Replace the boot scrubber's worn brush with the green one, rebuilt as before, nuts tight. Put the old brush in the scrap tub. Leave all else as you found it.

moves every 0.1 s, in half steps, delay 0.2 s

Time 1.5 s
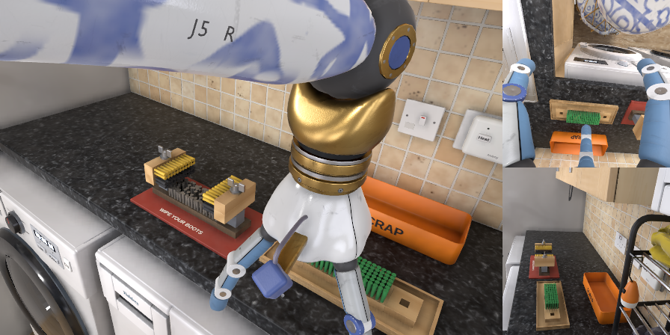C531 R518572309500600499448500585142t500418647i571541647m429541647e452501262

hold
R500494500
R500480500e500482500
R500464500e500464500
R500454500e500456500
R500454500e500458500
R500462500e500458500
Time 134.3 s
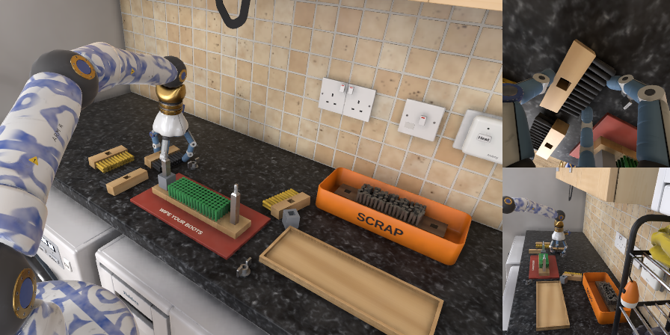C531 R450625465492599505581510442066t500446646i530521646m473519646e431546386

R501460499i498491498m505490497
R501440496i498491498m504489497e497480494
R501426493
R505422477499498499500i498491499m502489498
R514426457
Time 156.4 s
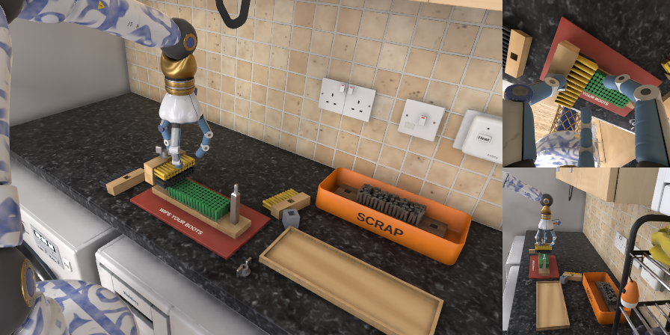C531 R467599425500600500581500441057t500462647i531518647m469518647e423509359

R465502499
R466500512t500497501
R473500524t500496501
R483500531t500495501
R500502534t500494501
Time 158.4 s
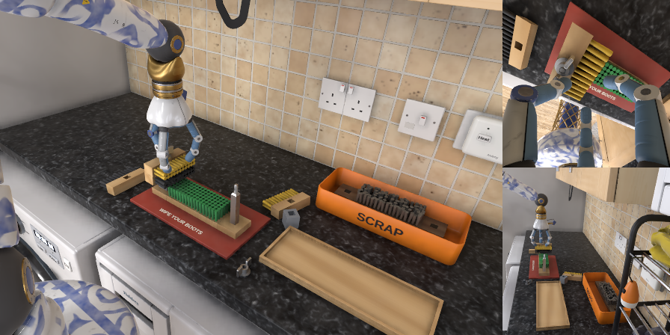C531 R460599422500600500581500442053t500469646i531518647m469518647e420508357

R506500534t500495501
R519500529t500496501
R528500517
R534500505
R531500494
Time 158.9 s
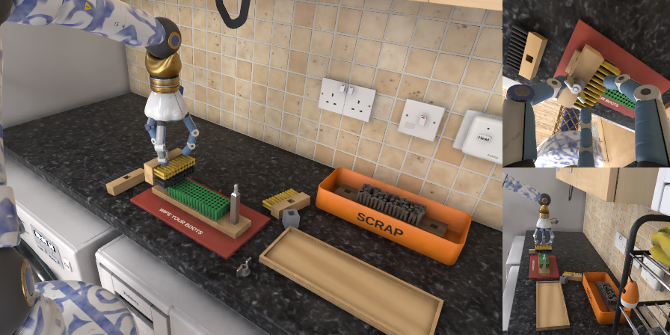C531 R460599430500600499582500442057t500462647i531518647m469518647e421513363

R524500487t500502500
R517500483t500504499
R512500481t500506499
R508500483t500507499
R505500483t500509499
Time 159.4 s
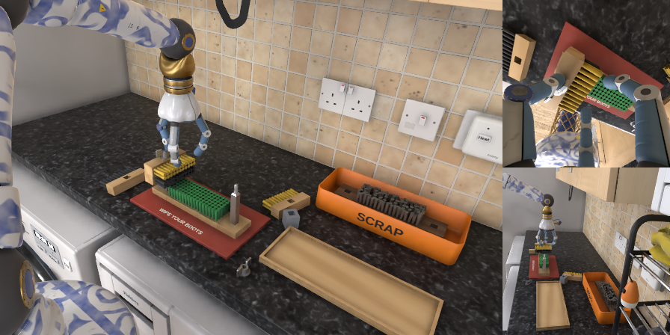C531 R467599428500600500582500442060t500458647i531518647m469518647e424512363

R503500483t500510498
R501500484t500511498
R498500487t500512498
Rt500513498
Rt500513497
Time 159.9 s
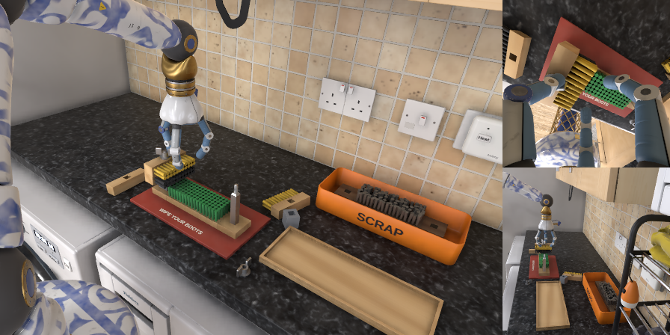C531 R468599426500600500581500441059t500459647i531518647m469518647e424511361

Rt500513497
Rt500513497
Rt500514497
hold
Rt500514497
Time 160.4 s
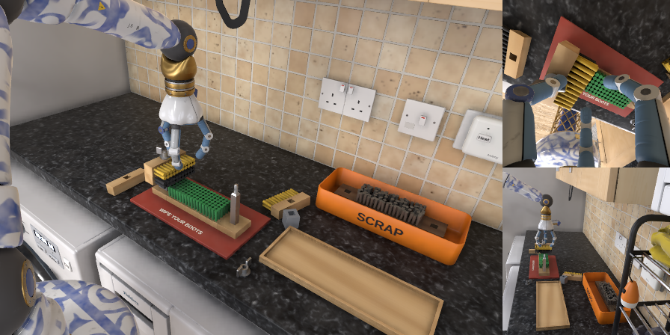C531 R467599426500600500581500441057t500461647i531518647m469518647e424511361

Rt500514496
hold
hold
hold
hold
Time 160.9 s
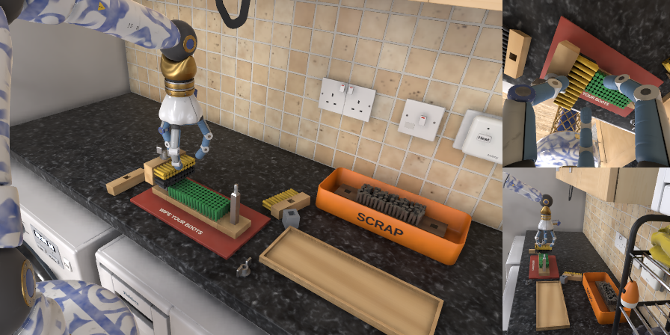C531 R467599426500600500581500441055t500465646i531518647m469518647e424511361

hold
R501496499t500507498i502502500m498502500
R503494506t500500499i507505500m493504500
R503486508t500491500i510506500m490506500
R503478506500498500500t500487500
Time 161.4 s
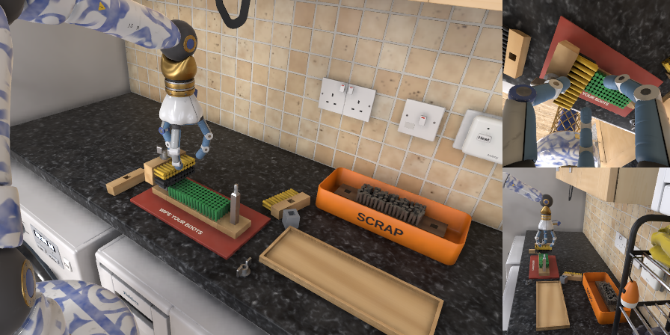C531 R468599426500600500581500441054t500469645i532518647m468519647e424512362

R507472501500492500500t500487501m495503500
R515470496500482500500
R532474490499464501500t500495501
R545482485500450503500
R555492481500440503500
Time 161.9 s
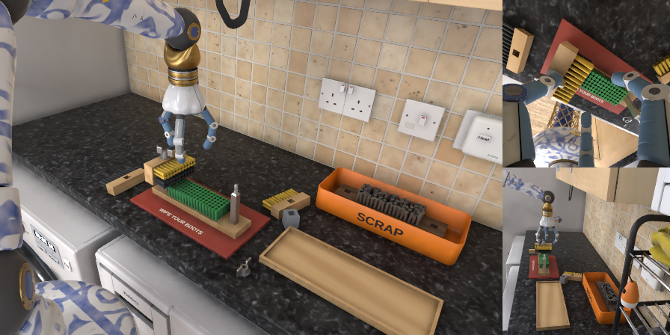C531 R470592427500600499587500450079t500453646i541524647m459524647e428510361

R561498478500434503500
R561504478500430503500e541498501
R561508478500430503500e540502502
R561510478501432501500
R562512479503432503500
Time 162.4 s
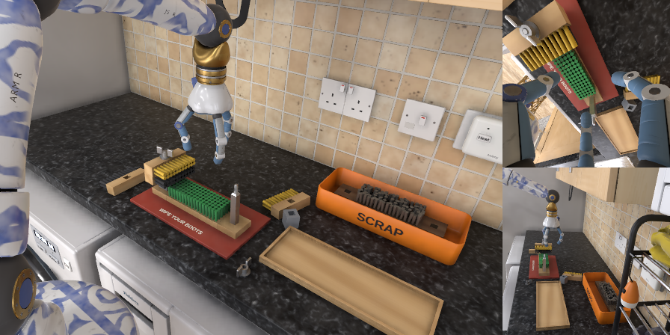C531 R486591421497600499600503507080t500452647i541524647m458524647e439509360

R562512479501432504500
R561512478501432504500
R561510478503430503500
R562510477503430503500
R562512479503430503500
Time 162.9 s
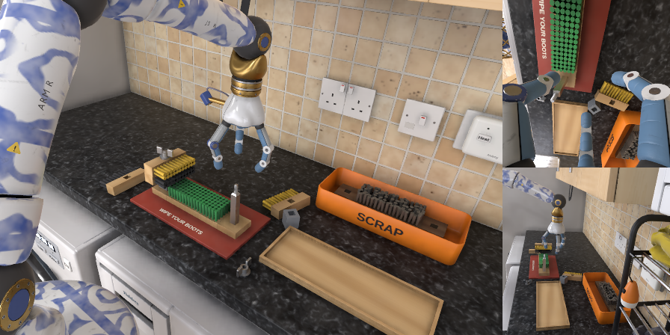C531 R504595415494600498571506570080t500452647i541524647m458524647e453510360

R562514479504432504500
R561518478504432504500
R562522477506430503500e547522501
R559530479506434503500
R554540482506440503500
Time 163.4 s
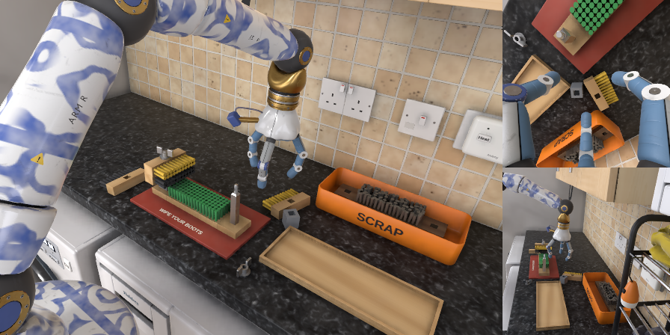C531 R519599410491600498520504598080t500452647i541524647m458524647e467515359

R539554485504456501500
R523564491501474501500
R508556497500488500500
R504542499
R500522500
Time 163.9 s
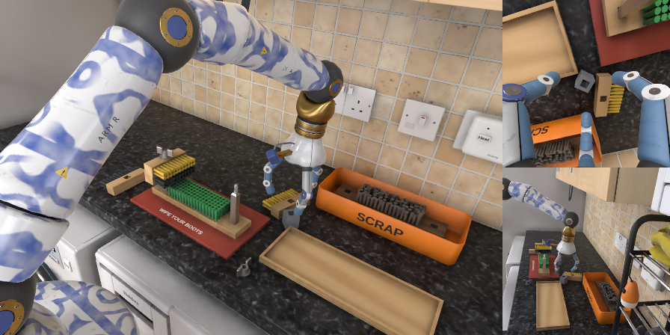C531 R530612406489599497480500598080t500452647i541524647m458524647e476522361

hold
hold
hold
R503516500499500501500t500503500i497499500m502499500
R504530501t500508500i493496500m507496500
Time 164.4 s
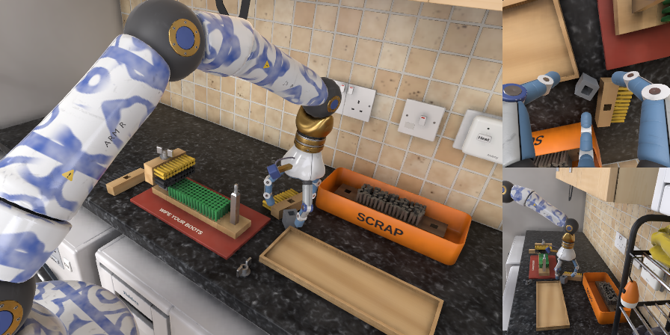C531 R530617406490599497479500598080t500452647i541524647m458524647e477523361

R504528501t500512500i490494500m510494500
R500516500t500512500i489494499m510494500
R500508500t500512500i489493499m511494500
R500504500t500512500i489494500m511494500
Rt500512500i490494500m511494500
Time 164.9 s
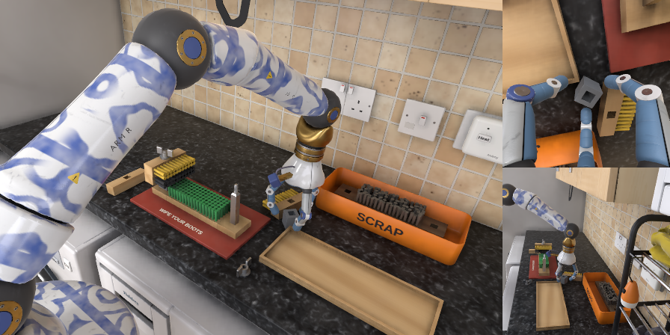C531 R531622406489599497479501598051t500467647i529517647m470517647e478526363

Rt500512500i490494500m511494500
Rt500512500i489494500m511493500
Rt500500499i497499498m503498498
Rt500502497i491496495m508496495
Rt500507495i486493492m514494492
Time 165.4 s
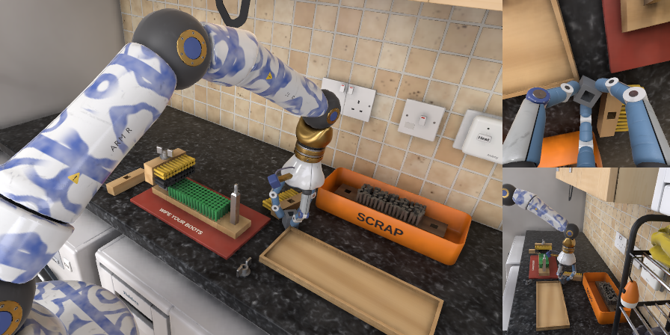C531 R531622406489599497479501598029t500480648i521511649m479511649e478526363

Rt500509496m515494493
hold
Ri486495494
hold
R500496500
R500482500t500507497
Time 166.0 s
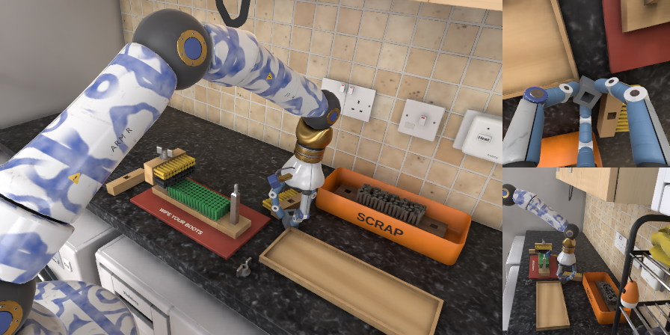C531 R531622406489599497479501598027t500481645i520510646m479510647e478526363

R500464500
R493444499500496500500
R484430496500488500500
R467426493501478501500
R453428491501470501500
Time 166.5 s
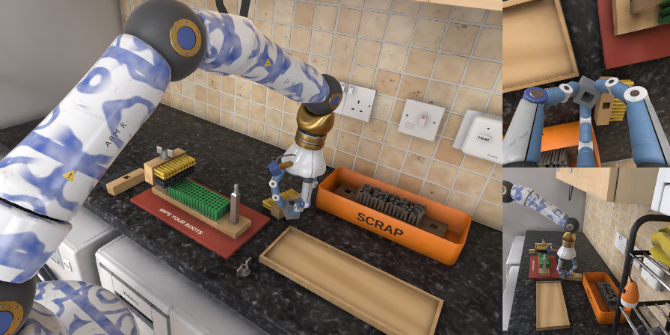C531 R528609406489599497473500596027t500481645i520510646m479510647e476521360

R438434487503460500500e449444470
R428438485503452500500
R421442484503448500500
R421448484500448500500
R428462485500452500500
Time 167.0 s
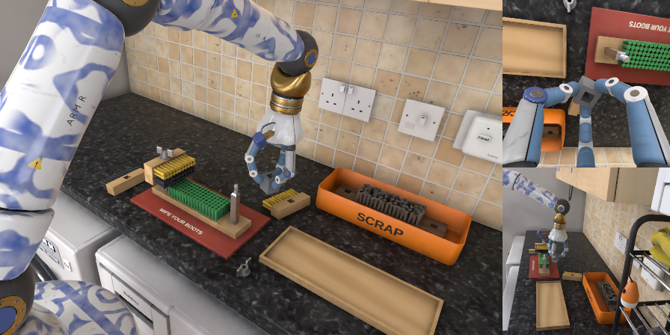C531 R512593403491600496441498581027t500481645i520510646m479510647e463506350

R439480488501460501500
R460502492501474501500
R479516496500486500500m515495494
R493514499
R499506499499500501500
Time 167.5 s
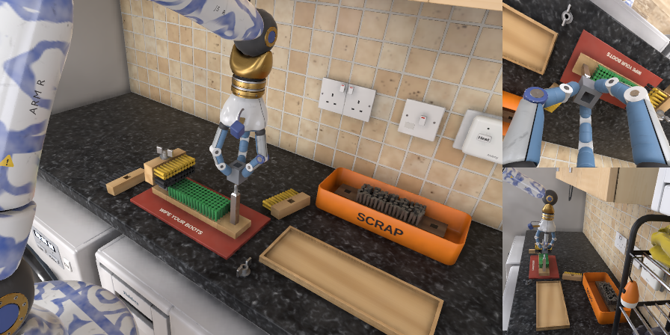C531 R499590400493600495419497559027t500481645i520510646m479511647e455499342

hold
Ri485495493m515495493
R501500501
R501506501501502499500
R503514500
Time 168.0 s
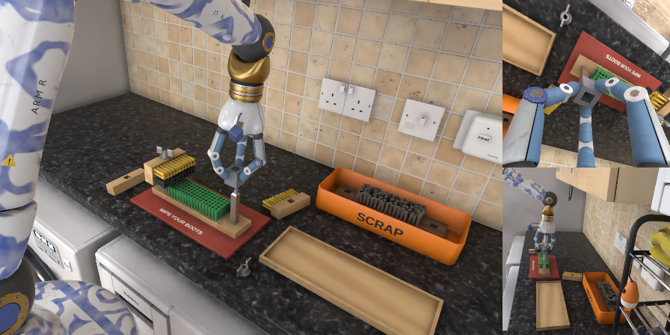C531 R499591400493600494419497559027t500481645i520510646m479511646e456500343

R501524499501502499500
R501536499
R500546500
R500554500
R499560499
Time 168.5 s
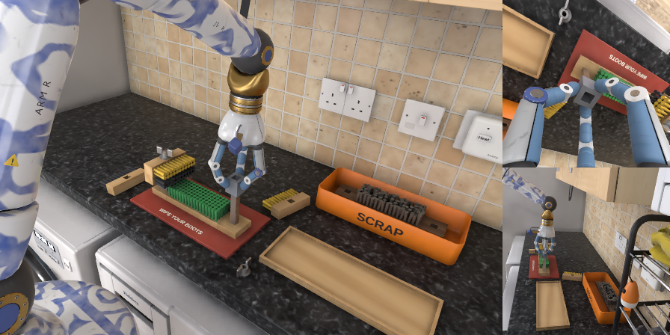C531 R499599400493600495420497560027t500481645i520510646m479511646e457501345

R499560499
R500552497
R500542497
R499532499
R499524499
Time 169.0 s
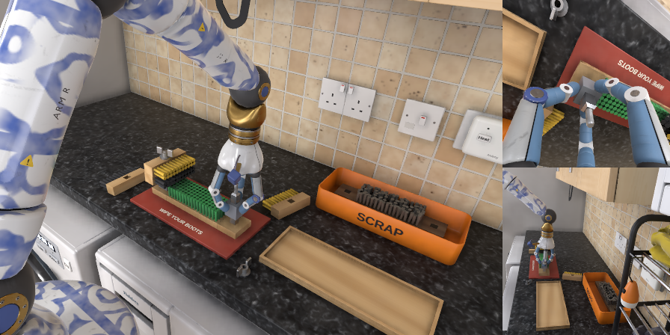C531 R499613400493600496420497560027t500481645i520510646m479511646e460505350

R499512499t500506497i486496494
hold
hold
R499500499t500504498i489497495m512497495
Rt500501500i496499499m504499499
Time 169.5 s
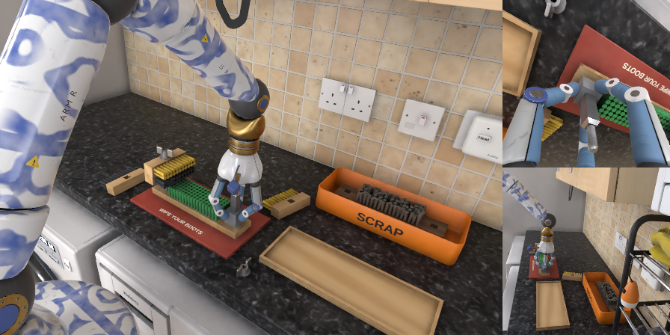C531 R499617400493600496420497560028t500481645i520511646m478511646e461506351

Rt500499500i501500500m499500500
R499496499t500499500i501500500m499500500
R500480500t500498500i502501500m499501500
R500460500t500498500i502501500m499501500
R500442500t500493500i505503500m496503499
R500432500t500487501i509506501m492506500
R494430503t500483501i513509500m488508500
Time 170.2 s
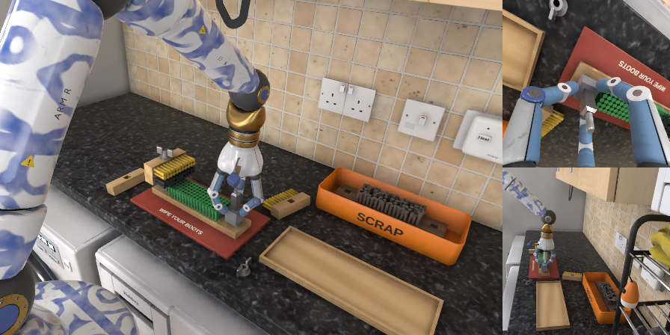C531 R499607400494600496420497560038t500475645i524513646m474514646e459503348

R487434507t500481501i515510500m486509500
R466448520499500499500t500481501i516510500m485510500
R442462533500500497500t500482500i516509500m484510500e466490498
R424478543499498496500t500482500i516509500m484510500
R414494548499500496500t500482500i516509500m484509500
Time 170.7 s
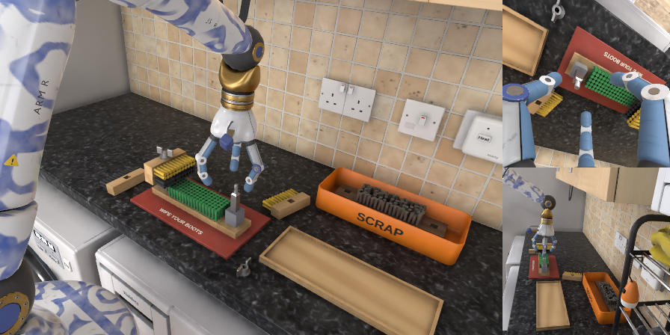C531 R492594404495600496420499560087t500448647i544526647m455526647e453499343

R409504554499500496500t500486500i512507500
R405508555501498496500
R405510555501498496500
R406510554501500496500
R405510555501500496500
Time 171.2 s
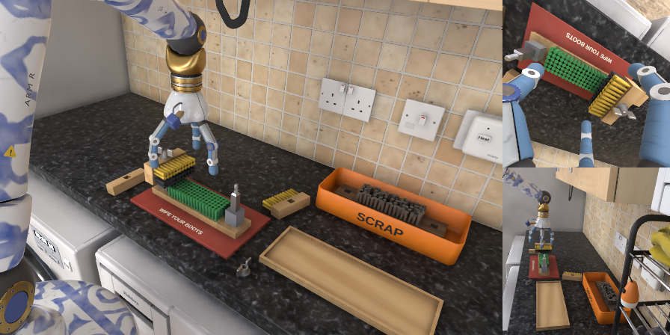C531 R465594419501600495419504559125t500429647i561535647m439535647e444501348

R405508555500498494500
R406510554e457526539
R406512554500500497500
R406514554501500496500
R412520551501500496500
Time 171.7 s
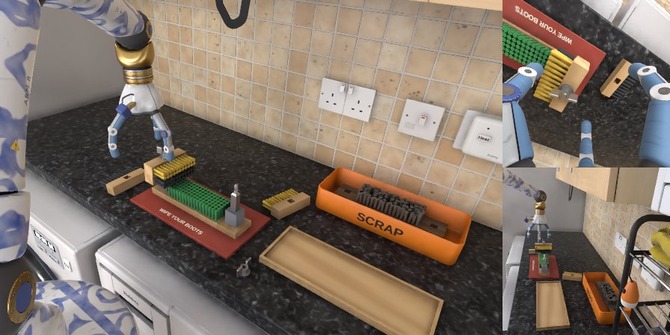C531 R442597432505600494419507559125t500429647i561535647m439535647e434507358

R420534545501498496500
R437548536500498497500
R462564522
R485572510
R496562501
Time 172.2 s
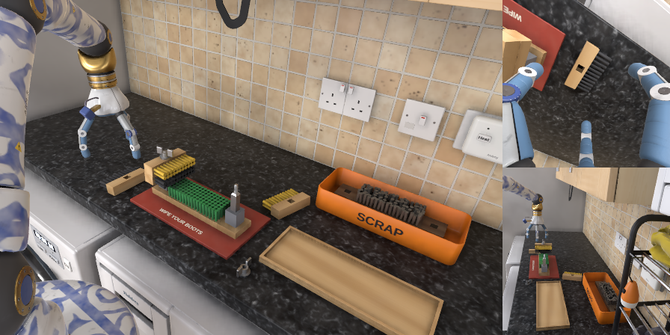C531 R423610443508599493419511558125t500429647i561535647m439535647e425519369

R500546500
R501522499
hold
R501498499
hold
